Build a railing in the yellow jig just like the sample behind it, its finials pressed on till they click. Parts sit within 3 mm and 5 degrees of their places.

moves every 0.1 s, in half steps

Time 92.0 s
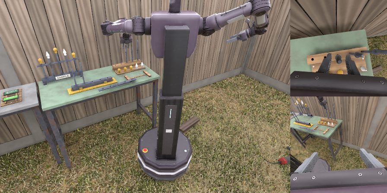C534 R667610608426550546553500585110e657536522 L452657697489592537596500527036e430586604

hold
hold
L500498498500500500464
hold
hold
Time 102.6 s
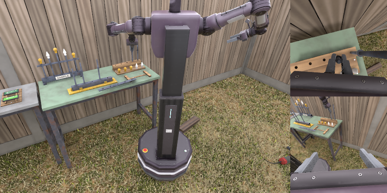C534 R667610608426549546553500585110e658536523 L466665706493592539599500517011e438590612

hold
hold
hold
L498478498
L498454498
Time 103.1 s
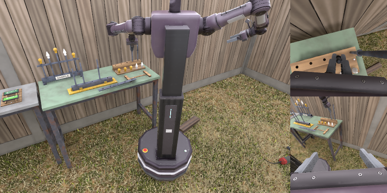C534 R667610608426550546553500585110e658536522 L466663705493592539599500517011e438589612

L500430500
L497422493
L480438471500494498500
L464462448500486498500
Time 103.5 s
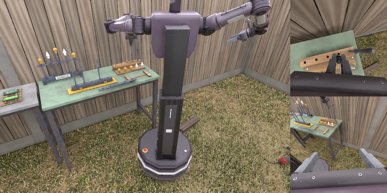C534 R667610608426549546553500585110e658536522 L465649703493592539598500518011e435584611

L449480427500480500500
L440490416500478500500
L439494411498478500500
L441494412498478500500
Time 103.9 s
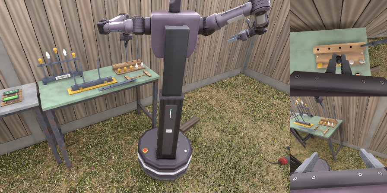C534 R666609608426549546553500585110e658536523 L451646684486592536593500536011e425582597

L441494414500478500500
L441494414500478500500
L441494412500476500500
L443494412500476500500
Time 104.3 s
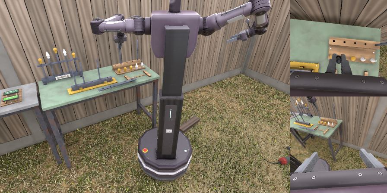C534 R667610608426549546553500585110e658536523 L438645664480592534585499552011e417577579

L443498410498478500500
L443500410498478500500
L448506409500476500500
L450510409500476502500e503466417
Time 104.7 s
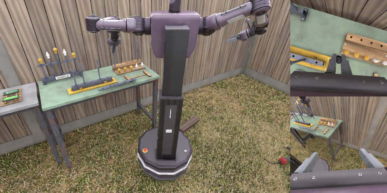C534 R666610608426550546553500585110e658536523 L426646644474592529575500566011e415569560

L452514407500478502500e509470418
L454516408500478500500e515468419
L460522409500478500500
L465524415498480500500
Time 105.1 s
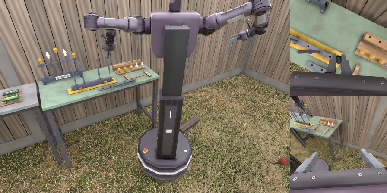C534 R666610608426550546553500585110e658536523 L416650625469592525562500578011e418561542

L474518435498484500500
L483514457500490500500
L491506478500494500500
hold
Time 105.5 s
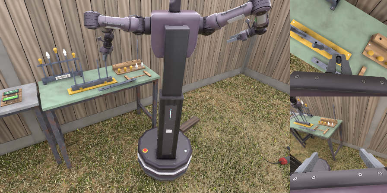C534 R666610608426550546553500585110e658536523 L413653617468592522557500582011e421557536

hold
hold
L500508498502500500500
L498518498
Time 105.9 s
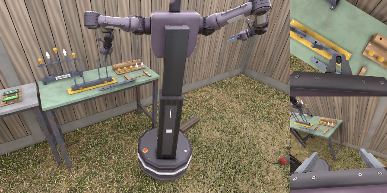C534 R666610608426550546553500585110e658536523 L413654617468592522557500582011e421557536

L498522498
L500524500
L500530498
L500532498
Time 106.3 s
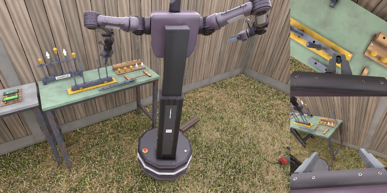C534 R666610608426550546553500585110e658536523 L412661617468592522557500582011e420558538

L500530498
L500524498
L501514496
hold
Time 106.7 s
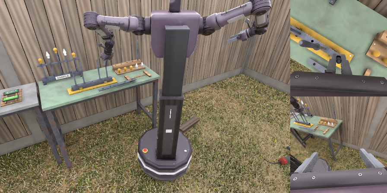C534 R666610608426550546553500585110e658536523 L412666617468592522557500582011e419559541

hold
hold
L500500498500502500525
hold
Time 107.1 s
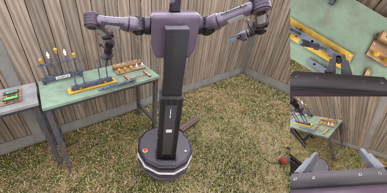C534 R667610608426550546553500585110e658536523 L413666617467592523557500582011e419559541

hold
hold
hold
hold
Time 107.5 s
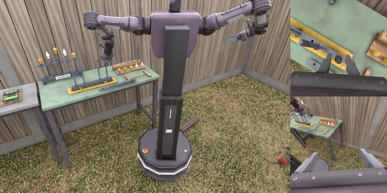C534 R667610608426550546553500585110e658536523 L413666617467592523557500582036e419559541

L500496500
L500478498
L500458500e507498479
L503438507500502500500e508502477
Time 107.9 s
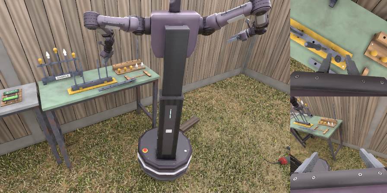C534 R666610608426550546553500585110e658536523 L413659617468592523558500582036e420558539

L513428518500508500500
L527440545500518500500
L541456571500528500500
L549464585500532500500
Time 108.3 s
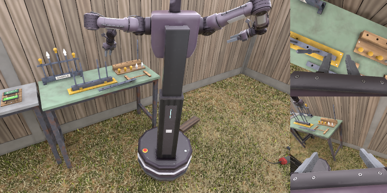C534 R667610608426549546553500585110e658536523 L420647629472592528570500571036e419560541

L551466585500532500500
L554470581500530500500
L556472580500528500500
L561476578500528500500
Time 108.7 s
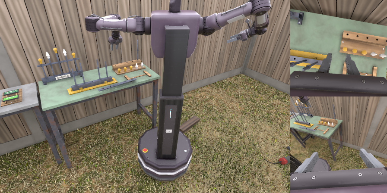C534 R666610608426550546553500585110e658536523 L433640648479592533585500553036e415567557

L563480577500526500500
L565482577502524500500
L565486577502522500500
L565488575500522500500
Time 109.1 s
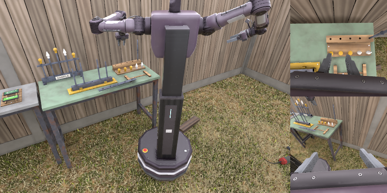C534 R667610608426550546553500585110e658536523 L445637663485592537592500539036e417575577

L567488573500522500500e525516587
L569488574502522500500e528494581
L567488573502522500500e532482578
L567490573500520500500e538476579
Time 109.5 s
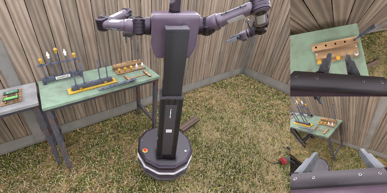C534 R667610608426550546553500585110e658536523 L463635683492592539598500521036e423575595

Re502500502 L565490575500520500500e543470574
L559494578502518500500e547476572
L552498581502514500500e556486572
L546504582500510498500e560494566
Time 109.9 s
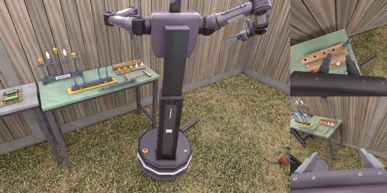C534 R667610608426550546553500585110e658536523 L476634701496592539600501508036e434570612

L536506579500506498500
L523506560
L512506538
L503502517502500500500
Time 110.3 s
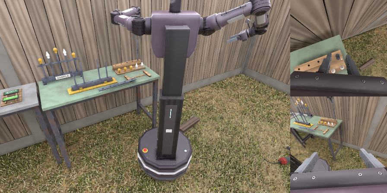C534 R667610609426549546553500585110e657536523 L481636714497592539600500506036e446570622

hold
hold
hold
hold
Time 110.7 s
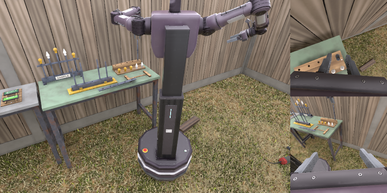C534 R667610608426549546553500585110e657536522 L481636713497592540600500506036e446570622

hold
L498514498
L498530498
L496542497
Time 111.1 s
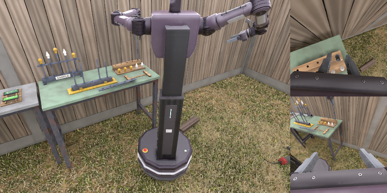C534 R667610608426549546553500585110e658536523 L481640714497592540600500506036e446572622

L496546497
L496540497
L498528498
L500512498
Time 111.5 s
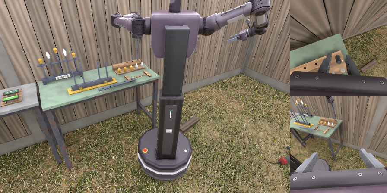C534 R667610608426550546553500585110e658536523 L481648714497592540600500506036e446575622

hold
hold
L496500497500500498464
hold
hold
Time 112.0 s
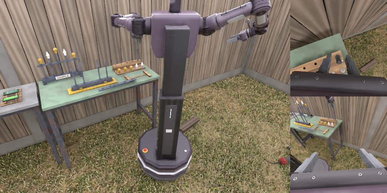C534 R667610608426549546553500585110e658536523 L481649714498592540600500506036e446576622

hold
hold
hold
hold
hold
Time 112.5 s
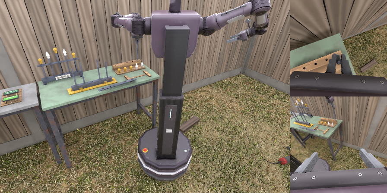C534 R667610608426549546553500585110e658536523 L481649714498592540600500506011e446576622

L498474498
L498450498
L497426495
L488418486
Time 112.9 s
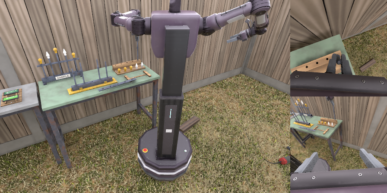C534 R667610609426550546553500585110e657536522 L481642714498592539600500506011e445572622

L462440460502496500500
L435474435500494500500
L421494423500492500500
L417500420500492500500
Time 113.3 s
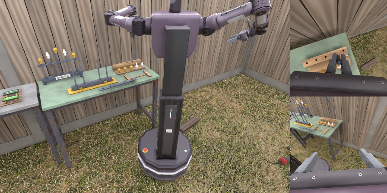C534 R667610608426549546553500585110e657536522 L469631702496592540599500511011e434570611

L419504421498492500500
L423502423500490500500
L423500423500488500500
L421500421500486500500
